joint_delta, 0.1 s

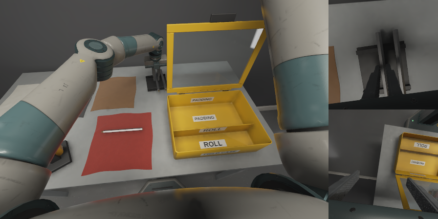R joints 112 0 66 84 69 114 87, 482 -572 1321, 0 0 -100, 0 100 0, 128. L joints 88 -6 -114 38 -78 69 48, 795 -22 884, 12 1 -99, 8 -100 0, 16. Torso joints 744. Base. Head -6 54. Camera 129 -9 1459, 58 -6 -82, -10 -100 0

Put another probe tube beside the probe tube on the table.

R500500500499500500501500 L499498500496501501497494 B500500500
